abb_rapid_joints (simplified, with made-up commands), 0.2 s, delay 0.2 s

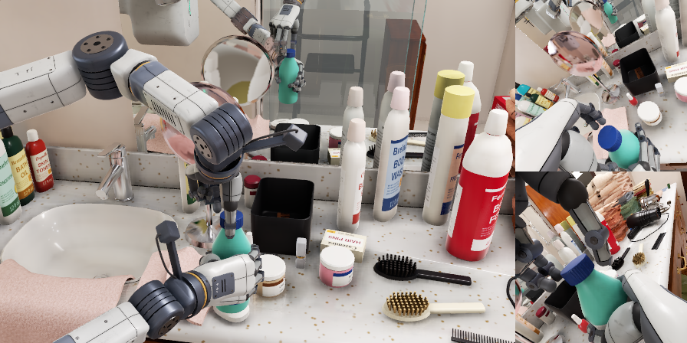R joints 51 -9 -71 54 -113 13 -127, 478 291 156, -20 91 -37, 98 22 0, 35, tips 17 25 122, 21 87 128, 5 63 125, -13 76 122, -28 81 109. L joints 107 32 -112 76 89 -114 149, 478 262 253, 1 0 -100, 37 -93 0, 58, tips 15 -10 124, 24 -83 125, 7 -83 126, -10 -41 65, -21 -39 58. Torso joints 628. Camera 634 -405 716, -13 86 -49, 99 15 0
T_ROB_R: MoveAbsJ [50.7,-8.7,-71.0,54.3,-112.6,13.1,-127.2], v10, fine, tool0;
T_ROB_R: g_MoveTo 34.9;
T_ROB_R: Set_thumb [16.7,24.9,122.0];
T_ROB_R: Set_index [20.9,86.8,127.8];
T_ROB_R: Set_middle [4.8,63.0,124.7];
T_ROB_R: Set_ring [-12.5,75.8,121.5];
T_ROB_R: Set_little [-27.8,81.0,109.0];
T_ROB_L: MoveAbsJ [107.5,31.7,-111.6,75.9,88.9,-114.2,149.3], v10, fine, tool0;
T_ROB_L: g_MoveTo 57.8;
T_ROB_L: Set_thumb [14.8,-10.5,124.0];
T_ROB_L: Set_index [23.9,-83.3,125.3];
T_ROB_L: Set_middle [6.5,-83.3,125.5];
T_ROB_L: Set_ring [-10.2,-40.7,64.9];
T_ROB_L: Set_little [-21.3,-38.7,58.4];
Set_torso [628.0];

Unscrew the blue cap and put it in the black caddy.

T_ROB_R: MoveAbsJ [50.7,-8.7,-70.9,54.4,-113.1,13.3,-126.9], v10, fine, tool0;
T_ROB_R: g_MoveTo 18.5;
T_ROB_R: Set_thumb [17.9,54.9,113.1];
T_ROB_R: Set_index [21.5,75.2,128.7];
T_ROB_R: Set_middle [4.9,48.5,118.2];
T_ROB_R: Set_ring [-12.5,73.6,121.0];
T_ROB_R: Set_little [-27.6,76.5,109.8];
T_ROB_L: MoveAbsJ [109.1,35.4,-111.8,84.7,83.7,-110.5,141.2], v200, fine, tool0;
T_ROB_L: g_MoveTo 58.0;
T_ROB_L: Set_thumb [14.4,-10.5,123.8];
T_ROB_L: Set_index [23.9,-83.2,125.4];
T_ROB_L: Set_middle [6.8,-83.2,125.2];
T_ROB_L: Set_ring [-10.3,-40.7,65.6];
T_ROB_L: Set_little [-21.1,-38.8,59.1];
